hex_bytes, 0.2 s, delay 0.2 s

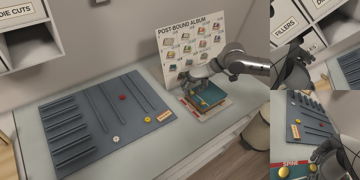R 262 624 560, 0 100 0, -99 0 11, 31, tips 15 27 134, 26 74 136, 7 74 135, -11 43 71. L -336 307 265, 0 100 0, 65 0 -76, 104, tips 9 10 133, 25 -112 135, 7 -113 135, -11 -113 131. Base. Camera 1473, 0 74 67, 100 0 0

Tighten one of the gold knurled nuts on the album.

80180380E800800800CC580F8427F78007BF8008007CB7FF800800800800800800800800800000800800800800800800800800800800800800800800800
